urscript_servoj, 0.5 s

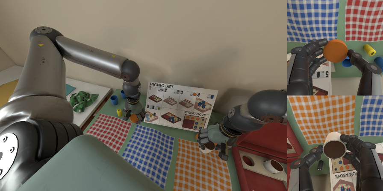R joints 122 28 -123 126 -60 12 84, 421 -121 186, 1 1 -100, -16 99 0, 46, tips 0 -34 145, 23 20 147, 0 30 147, -23 21 147. L joints 117 56 -120 137 -75 5 85, 372 258 167, 0 0 -100, -12 99 0, 53, tips 0 36 145, 23 -25 147, 0 -34 146, -23 -25 147. Torso joints 773. Base. Head 32 46. Camera 123 47 681, 59 36 -72, 52 -85 0
servoj([2.1335, 0.4854, -2.1526, 2.2007, -1.0393, 0.2177, 1.4736]) # right
rq_move(162) # right
set_thumb([0.000, -0.034, 0.145]) # right
set_index([0.023, 0.020, 0.147]) # right
set_middle([0.000, 0.030, 0.147]) # right
set_ring([-0.023, 0.021, 0.147]) # right
servoj([2.0369, 0.9768, -2.0910, 2.3955, -1.3048, 0.0827, 1.4808]) # left
rq_move(148) # left
set_thumb([0.000, 0.036, 0.145]) # left
set_index([0.023, -0.025, 0.147]) # left
set_middle([0.000, -0.034, 0.146]) # left
set_ring([-0.023, -0.025, 0.147]) # left
set_torso([0.773])
set_base([0.000, 0.000, 0.0000])
set_head([0.5510, 0.7985])

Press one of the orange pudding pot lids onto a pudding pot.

servoj([2.1339, 0.4864, -2.1524, 2.2009, -1.0394, 0.2183, 1.4735]) # right
rq_move(191) # right
set_thumb([0.000, -0.020, 0.142]) # right
set_index([0.023, 0.013, 0.144]) # right
set_middle([0.000, 0.023, 0.145]) # right
set_ring([-0.023, 0.014, 0.145]) # right
servoj([2.0371, 0.9758, -2.0909, 2.3956, -1.3050, 0.0827, 1.4814]) # left
rq_move(177) # left
set_thumb([0.000, 0.023, 0.142]) # left
set_index([0.023, -0.017, 0.145]) # left
set_middle([0.000, -0.029, 0.146]) # left
set_ring([-0.023, -0.017, 0.145]) # left
set_base([0.024, -0.144, -0.0039])
set_head([0.5479, 0.7981])
